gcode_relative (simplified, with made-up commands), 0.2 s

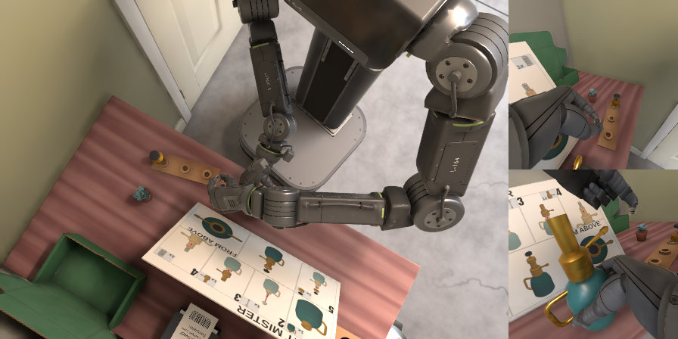R 396 105 44, 44 72 -54, 85 -52 0, 68, tips 13 -3 105, 18 77 106, 4 78 106, -10 77 103, -24 76 92. L 426 5 155, -26 -54 -80, -90 44 0, 1, tips 13 -30 104, 13 -49 105, 6 -37 54, -8 -34 48, -18 -34 44. Base. Camera 471 153 1106, -12 -11 -99, -67 74 0

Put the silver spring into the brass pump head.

T1 G91 G1 X0.0 Y0.4 Z-0.1 A0.0 B0.0 C0.0 S53.1
T2 G91 G1 X-11.7 Y40.1 Z24.9 A0.2 B-0.2 C6.3 S0.4
T2 M100 (middle) 0.1 -1.0 -0.8
T2 M100 (little) -0.3 -1.0 -0.9
